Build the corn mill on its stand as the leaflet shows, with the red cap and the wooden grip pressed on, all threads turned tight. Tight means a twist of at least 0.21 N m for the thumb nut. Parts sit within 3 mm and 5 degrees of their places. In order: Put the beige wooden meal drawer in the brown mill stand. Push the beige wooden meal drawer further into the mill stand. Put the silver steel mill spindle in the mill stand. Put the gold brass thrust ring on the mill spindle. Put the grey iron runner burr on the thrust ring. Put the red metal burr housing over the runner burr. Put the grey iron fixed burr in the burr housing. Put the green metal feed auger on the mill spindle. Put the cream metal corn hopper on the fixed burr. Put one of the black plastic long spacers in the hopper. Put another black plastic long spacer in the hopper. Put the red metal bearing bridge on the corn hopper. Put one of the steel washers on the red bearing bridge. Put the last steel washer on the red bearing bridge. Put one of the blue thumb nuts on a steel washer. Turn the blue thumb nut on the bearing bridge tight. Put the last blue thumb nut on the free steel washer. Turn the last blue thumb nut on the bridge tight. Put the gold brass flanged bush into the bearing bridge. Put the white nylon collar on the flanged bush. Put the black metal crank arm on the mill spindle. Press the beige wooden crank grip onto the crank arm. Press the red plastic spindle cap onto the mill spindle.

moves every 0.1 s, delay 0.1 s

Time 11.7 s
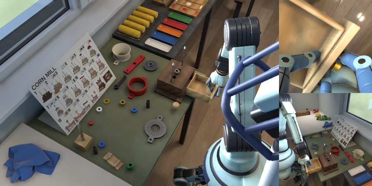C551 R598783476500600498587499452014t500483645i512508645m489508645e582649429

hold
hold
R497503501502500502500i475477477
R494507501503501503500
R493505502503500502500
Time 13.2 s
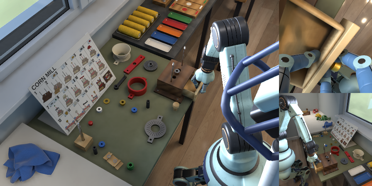C551 R580786486498600502588503452014t500483645i512508645m489508645e575653433

R498500501
hold
Rm522476479
R500500500t500523487i480484485m520484485
Rt500508496i494493496m506493496
Rt500499500i501500500m499500500
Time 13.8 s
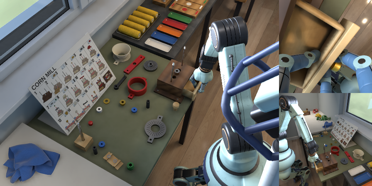C551 R579786486498600502587503452014t500483645i512508645m489508645e574654434

Rt500497500i503501500m497501500
Rt500495500i504502500m496503500
Rt500489501i512506501m488506501
Ri514507501m485507501
Rt500495501i515508501m484507502
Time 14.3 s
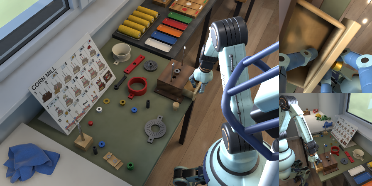C551 R579786486498600503587503452029t500474646i518511645m483512645e575654434

Rm493503501
Ri501501501m500500501
Ri497498500
hold
R500498500i497498500
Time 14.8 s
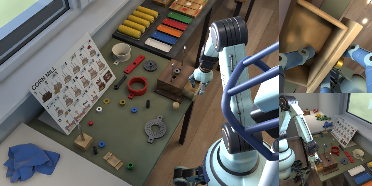C551 R579786486498600503587503452044t500472647i527516647m474515647e575654434

R500489500500501501500
R502480499501501502500
R506476496501500503500
R512477493501500504500
R520487489502500504500
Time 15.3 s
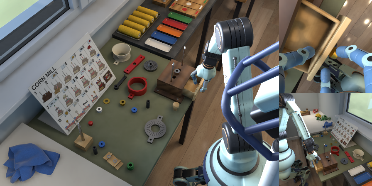C551 R580779485495600504587506451041t500472647i525514647m475515647e576650428

R526499485502500504500
R528508484502500504500
R525514486501500504500
R516522491
R504526498
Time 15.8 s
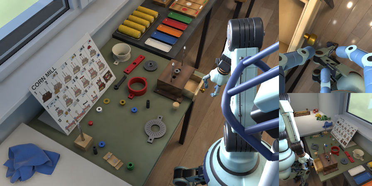C551 R593780478486599507586516451041t500472647i524514647m475515647e584647426

R488518506
R476506513
R472501516
R474502516t500492503
R480502512t500494502
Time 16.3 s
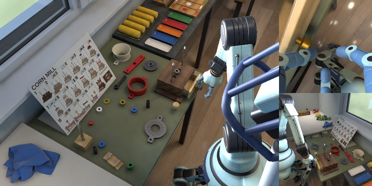C551 R586786482486599507586516452039t500476645i524514647m475515647e581651433

R487500508t500495501
R494499504
Rt500496501
R501499500
R503499499
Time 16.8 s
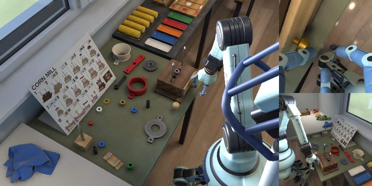C551 R580786485486599507586515451040t500473646i524514647m475515647e578653434

R505496497t500495501
R506493496
R505495497t500501500
Rt500503499
R500500500
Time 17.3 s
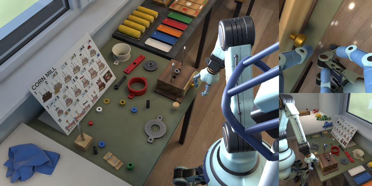C551 R583784484486599507586516451043t500469647i524514647m475515647e579651432

hold
R500497500t500505500i496497500m505497500
R500485500t500506500
R496473498501499500500t500505500i496497500m505497500
R479469489501497499500t500505500i495498500m505497500
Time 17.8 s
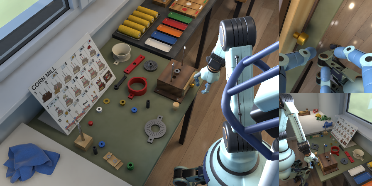C551 R582780484486599507586516452034t500475647i522512647m478513647e579650430

R460472480500495499500t500501499i498500499m502499499
R449477475499494499500t500509497i489494495m511493495
R447482473500494498500t500503500i498499500m502499500
R446484471500493498500t500508498i490494496m510494496
R446485471499492499500t500514493i483490490m518490489
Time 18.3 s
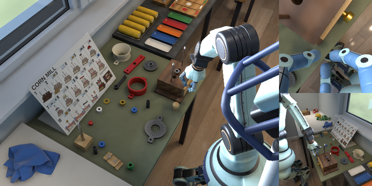C551 R559767472489599507591513461018t500482645i514509645m486508645e573643409

R445487472499491499500t500498501i503501501m497502501
R444489473499490499500i508504504m492505504
R442490473499490499500
R442491473499490499500
R442490473499489499500
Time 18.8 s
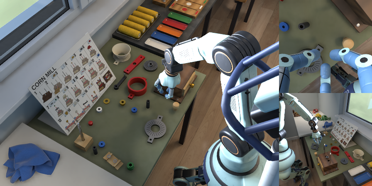C551 R529760456492600505597509477021t500481646i516509646m485509646e570641398

R443489473499489499500
R443488472499490499500
R443488472499490498500
R443488472499489498500
R443489472499490499500
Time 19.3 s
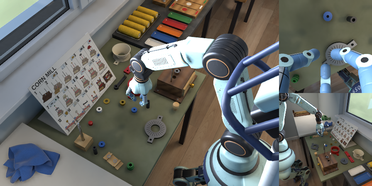C551 R502754442495600504600505494022t500481646i517509646m484510646e562643396

R444489473498490499500
R445488473498490499500
R444488472499491499500
R444489472499492499500
R444489472499492500500
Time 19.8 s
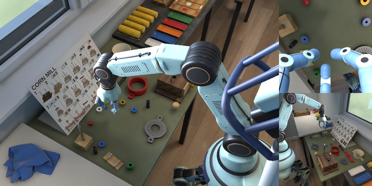C551 R472747427499600503599501513022t500481646i517509646m484510646e547651397

R444489473499493500500
R449490475499494500500
R456494478499495500500
R469501484499497500500
R482508491499498500500
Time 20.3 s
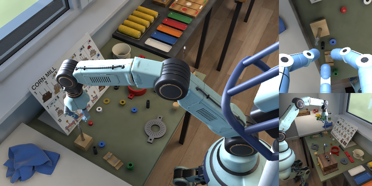C551 R442741411501600501597499526022t500481646i517509646m484510646e527667395

R491507496
hold
hold
hold
hold
R500508501
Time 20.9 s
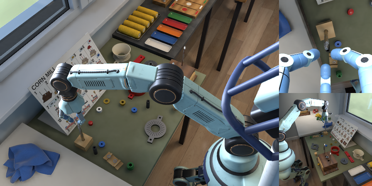C551 R438743410500600501596499527022t500481646i517509646m484510646e523672395

R501516501
R501522502
R501523502
R500525501
R500524500
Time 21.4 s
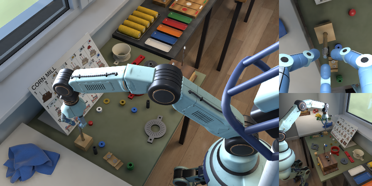C551 R439752410501600500596499527022t500481646i517509646m484510646e522673395

R500522500
R500520500
R500516500
R500511500
hold
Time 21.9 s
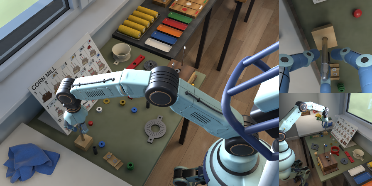C551 R439764411501600500596499527022t500481646i517509646m484510646e520676396

hold
Rt500505500i496498500m504498500
hold
Rm504498500
Rt500505500i496498500m504497500
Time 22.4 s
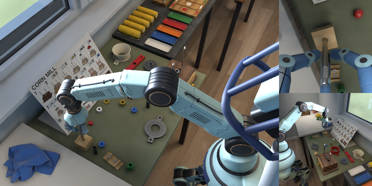C551 R439765411500600500596499527017t500484646i515508646m486509646e520676396

Rt500505500i496498500m504497500
Rm504497500
Rt500501500i496498500m500499500
R500501500t500506497i492495496m509495495
Rt500514492i484491489m517490488
Rt500517490i481489486m521488485
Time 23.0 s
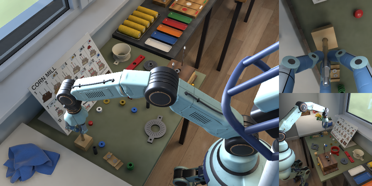C551 R439765411500600500596500527008t500488647i510506647m489506647e520676396

Rt500513493i485492490m517491490
Rm516491490
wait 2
R500488500
R500476500
R500469500
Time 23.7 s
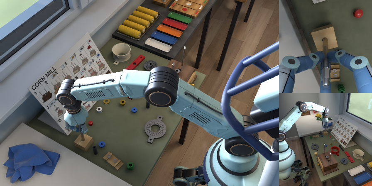C551 R439765411501600500596499527006t500490646i509505646m490506646e520676396

R502468501t500513493i484491490m517490489
R510470508t500515492i482489488m519489487
R520472517t500517490i480488485m521487485
R534481528i479488485m522487484
R543490535
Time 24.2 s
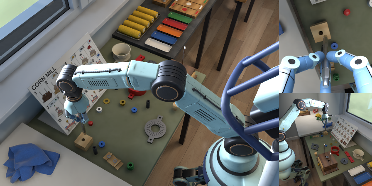C551 R443747414500600500596500527006t500490646i509505646m490506646e526668396

R547493538
R548494539
R549494540
R550494540
R549494540500501499500
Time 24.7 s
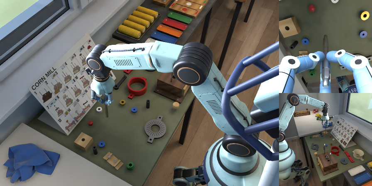C551 R468743435500600500596500527005t500490646i509505646m490506646e544654401

R549494540
R549494540
R549494540
R548494540
R548495540
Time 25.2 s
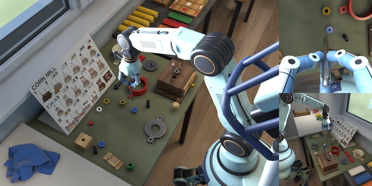C551 R493740455500600499596500526005t500490646i509505646m490506646e556647404

R548495540
R547494540
R547494542
R546495542501500498500
R547495543
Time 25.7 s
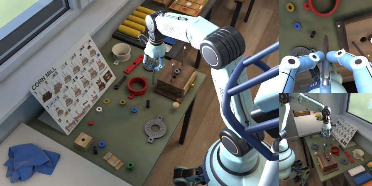C551 R519737477500600499596501526005t500490646i509505646m490506646e563646410

R547495542
R544496536
R541499530
R529504520
R517509511
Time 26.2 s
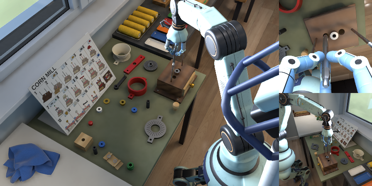C551 R544735499501600499596500526005t500490646i509505646m490506646e568648421

R507507504
hold
hold
hold
R499501500
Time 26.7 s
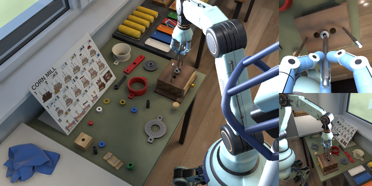C551 R550738503501600500596499526005t500490646i509505646m490506646e569649423

R499503499500501500500
R499504499499501501500
R499504500
R500505500
R500505500
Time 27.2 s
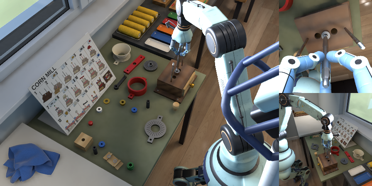C551 R550740503500600499597500525005t500490646i509505646m490506646e569650424

R500504500
R500504500
R500505499
R500505499
R500505500
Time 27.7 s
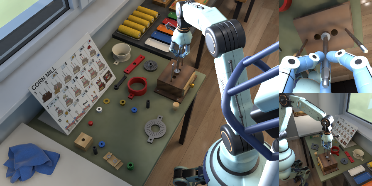C551 R550742503500600499597500525005t500490646i509505646m490506646e569650424

R500505500
R500505500
R500504500
R500503500
hold
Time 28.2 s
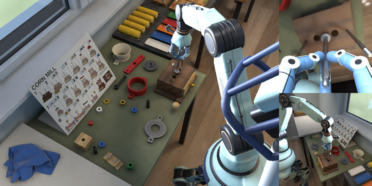C551 R550745503500600499597500525005t500490646i509505646m490506646e568651425

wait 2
R500500500t500509495i489493493m511493493
Rt500499500i499500500m501500500
Rt500498500i502501500m498501500
Rt500496500i503502500m497502500
hold
Ri502501500m498501500
Rt500498500
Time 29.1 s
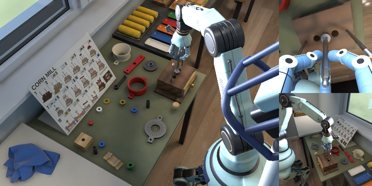C551 R550746503500600499597500525012t500486646i512507646m488507646e568651425

Ri502501500m499501500
Rm499501500
hold
Ri501501501
Rt500499501
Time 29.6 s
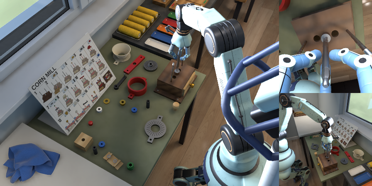C551 R550746503500600499597500525017t500484646i514508646m486508646e568651425

hold
Rt500499500
hold
hold
hold
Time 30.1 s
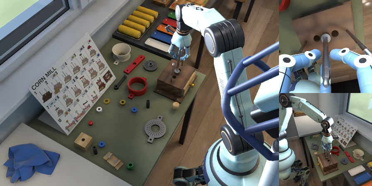C551 R550746503500600499597500525018t500483646i515509647m486508646e568651425

R500487500t500493500i506504499m493504500
R500473500t500487500i511506499m488507500
R498468499i510506500
R495468499
R489471497
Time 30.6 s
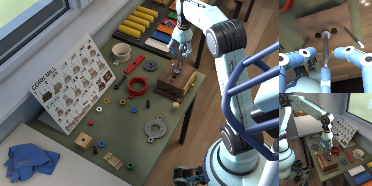C551 R550738503500600499597500525034t500474646i521512646m479512646e569649423

R481478494
R469490490
R460504487500500501500
R453518484
R451528483501499501500
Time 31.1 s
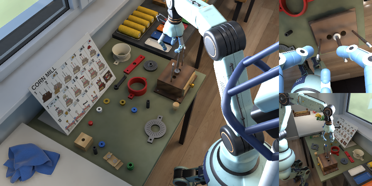C551 R539727499500600499597500525044t500470646i525515647m474515646e566649419

R450533483
R451534484
R450536484500500502500
R450537484
R450536483501500502500
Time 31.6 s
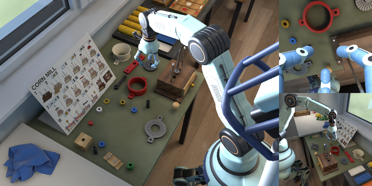C551 R509745489500600500596500526044t500470646i525515647m474515646e555654421

R450536483
R450536483501499502500
R450537484
R451537484
R451536484
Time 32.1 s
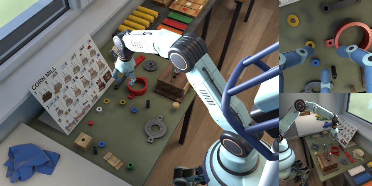C551 R482765480498600502596501527044t500470646i525515647m474515646e540666424

R455534486501500502500
R464531489
R476526492
R486520496
R494511499
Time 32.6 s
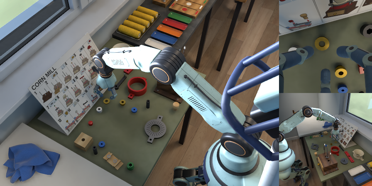C551 R461783472497600502596502527044t500470646i525515647m474515646e526683425

hold
hold
R501500500
hold
R500501500
